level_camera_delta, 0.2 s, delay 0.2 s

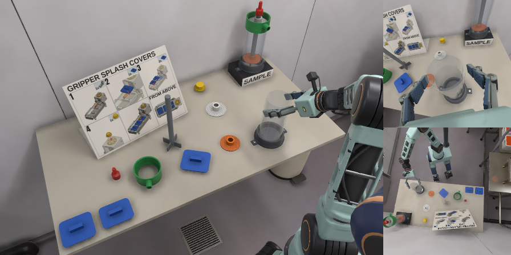R 297 814 810, -52 64 57, 74 0 67, 112. Camera 999, -1 76 65, 100 1 0

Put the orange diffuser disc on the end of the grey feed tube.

R523482463498498499495
